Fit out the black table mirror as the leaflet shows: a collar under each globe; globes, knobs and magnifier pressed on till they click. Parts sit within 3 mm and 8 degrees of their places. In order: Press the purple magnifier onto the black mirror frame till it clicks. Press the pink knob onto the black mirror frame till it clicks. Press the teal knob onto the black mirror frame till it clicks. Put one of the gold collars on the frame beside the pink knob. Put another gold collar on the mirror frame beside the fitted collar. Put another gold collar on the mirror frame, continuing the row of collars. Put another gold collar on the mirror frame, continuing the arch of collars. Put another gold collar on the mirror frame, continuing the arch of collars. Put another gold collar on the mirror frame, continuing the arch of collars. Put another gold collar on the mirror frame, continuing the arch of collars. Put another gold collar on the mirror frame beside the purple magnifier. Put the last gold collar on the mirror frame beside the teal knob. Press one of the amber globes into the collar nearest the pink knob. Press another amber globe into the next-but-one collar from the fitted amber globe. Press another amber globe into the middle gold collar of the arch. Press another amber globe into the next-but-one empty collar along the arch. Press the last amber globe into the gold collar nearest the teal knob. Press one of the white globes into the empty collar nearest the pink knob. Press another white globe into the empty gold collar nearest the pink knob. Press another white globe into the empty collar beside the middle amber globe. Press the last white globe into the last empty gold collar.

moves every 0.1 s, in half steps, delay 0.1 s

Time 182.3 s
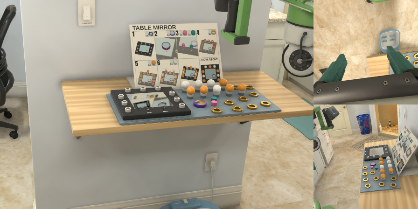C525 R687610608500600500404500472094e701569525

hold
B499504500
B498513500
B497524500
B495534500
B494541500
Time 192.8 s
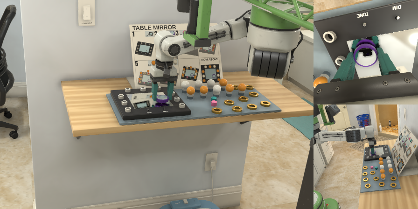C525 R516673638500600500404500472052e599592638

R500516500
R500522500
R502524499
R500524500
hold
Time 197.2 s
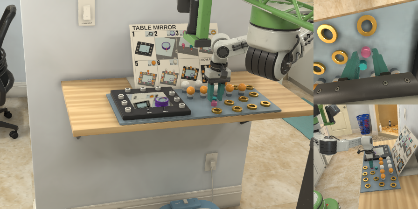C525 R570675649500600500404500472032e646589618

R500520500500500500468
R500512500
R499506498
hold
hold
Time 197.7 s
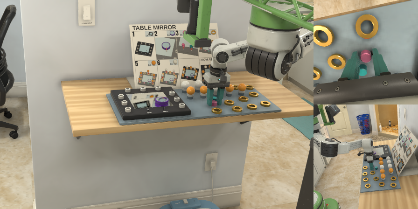C525 R570680649500600500404500472031e645593619

hold
hold
hold
R493476496
R481454491
R454448478e472466519
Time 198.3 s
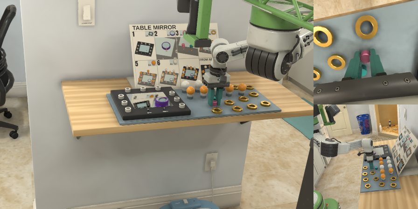C525 R569678649500600500404500472023e645592619

R427456465e453472531
R412468457e437486540
R407482454e429500542
R405490455e421506542
R405498453e416514539
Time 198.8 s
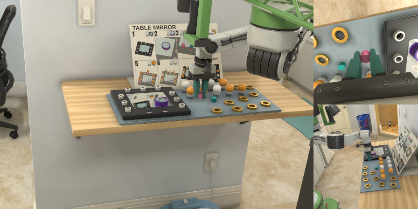C525 R551668640500600500404500472023e633586627

R405498453e413512536
R405500453e407516532
R405500455e404514526
R405500455e400510521
R403500454e401510517
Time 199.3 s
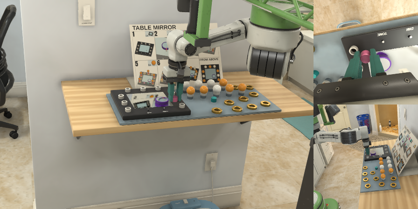C525 R525668628500600500404500472023e608590636

R407504454e403516510
R425512464e418518503
R446514474e442514502
R473510487
R492508494
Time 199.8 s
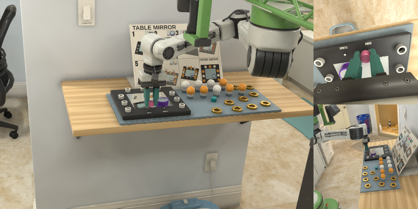C525 R504670618500600500404500472023e585593638

R499504498
R500502500
hold
hold
R500506500
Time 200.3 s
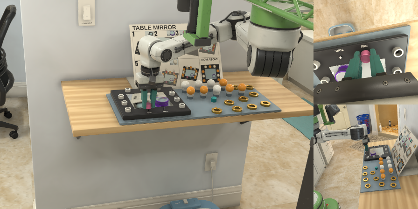C525 R503671617500600500404500472023e584594638

R500514500
R500518500
R500516500
R500516500
R500518500
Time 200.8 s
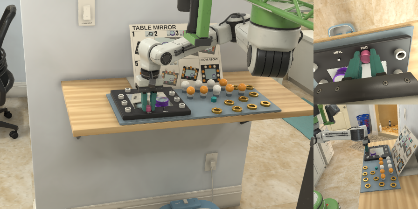C525 R503674617500600500404500471023e584596638

R502520499
R500520500
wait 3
R500508500
R500498500
R500496500
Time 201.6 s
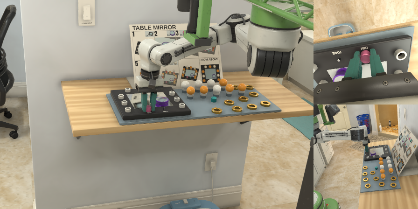C525 R503674617500600500404500472023e584597638

hold
hold
R500496500500500500510
hold
hold
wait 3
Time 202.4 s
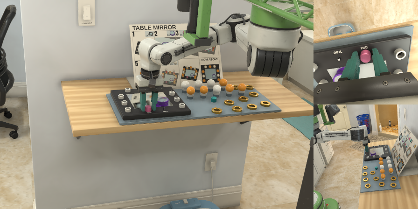C525 R503674617500600500404500472033e584597638

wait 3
R499476498
R505454503
R531450520e540462501
R559462537e568460499
R579478548
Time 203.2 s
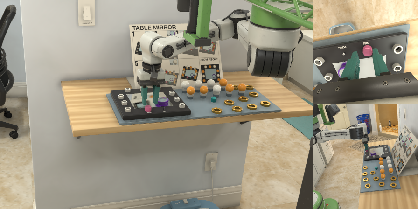C525 R505667619500600500404500472033e588592638

R587494554
R589506555
R587510554e591496482
R587510554e583492478
R587510556e582494474
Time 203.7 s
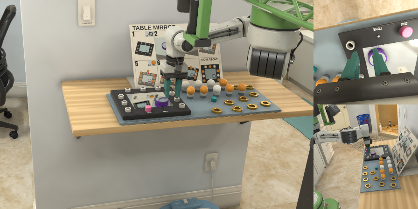C525 R528665633500600500404500472033e612589635

R587512556e579500470
R587510554e568498469
R587512554e566500468
R587512554e559498468
R587514554e557498467
